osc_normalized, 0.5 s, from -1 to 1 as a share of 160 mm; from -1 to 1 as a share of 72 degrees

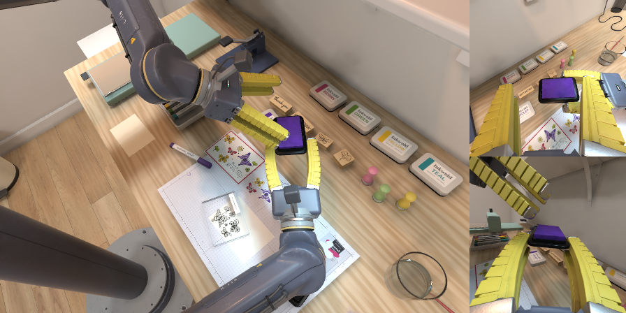R 705 -70 145, 34 93 14, 94 -34 1, 64. L 700 -26 213, 79 -25 -56, -30 -95 0, 108. Camera 553 -367 671, 5 52 -85, 94 -33 -14

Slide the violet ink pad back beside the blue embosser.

[0.000, -0.001, 0.000, 0.000, 0.000, 0.000, 0.01, -0.004, -0.128, -0.005, -0.002, -0.009, -0.027, -0.96]
